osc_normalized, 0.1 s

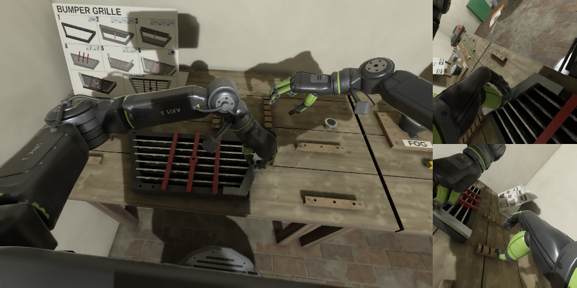R 552 -145 113, 8 41 -91, 17 89 42, 56, tips 15 11 124, 23 82 125, 6 82 125, -10 40 66, -22 39 60. L 379 -70 61, 7 -1 -100, 33 94 1, 3, tips 15 -38 124, 23 -56 125, 6 -55 125, -10 -41 66, -22 -39 60. Base. Head 6 55. Camera 96 6 544, 57 6 -82, 11 -99 0

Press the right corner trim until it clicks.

[0.000, 0.000, 0.000, 0.000, 0.000, 0.000, -0.17, 0.000, 0.000, 0.000, 0.000, 0.000, 0.000, 0.000, 0.000, 0.000, 0.000, 0.000, 0.000, 0.000, 0.000, 0.000, 0.001, 0.001, -0.025, 0.000, 0.000, 0.000, 0.94, 0.000, 0.000, 0.000, 0.000, 0.000, 0.000, 0.000, 0.000, 0.000, 0.000, 0.000, 0.000, 0.000, 0.000, 0.000, 0.000, 0.000, 0.000, 0.000, 0.000]
